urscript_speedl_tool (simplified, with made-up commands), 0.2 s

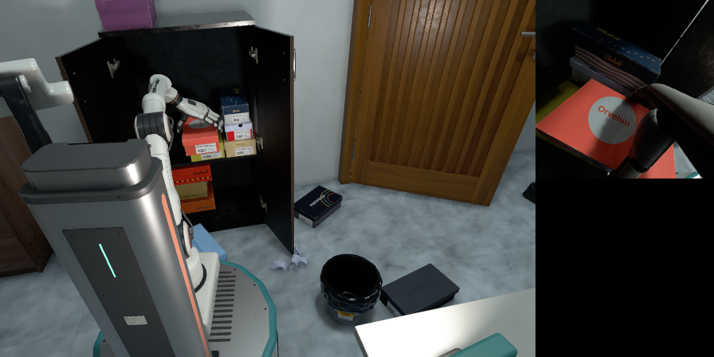R -363 672 1444, -6 98 20, 98 2 21, 136, tips 21 -31 166, 30 164 167, 5 165 168, -18 165 163, -40 162 135. Base. Camera 1315, -3 56 83, 100 5 0

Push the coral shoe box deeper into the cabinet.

speedl(in_tool([-0.014, -0.003, -0.008, 0.00, 0.00, 0.00]), a=5)
rq_move(1)
set_thumb([0.000, 0.000, 0.000])
set_index([0.000, 0.000, 0.000])
set_middle([0.000, 0.000, 0.000])
set_ring([0.000, 0.000, 0.000])
set_little([0.000, 0.000, 0.000])
set_base([0.000, 0.000, 0.00])
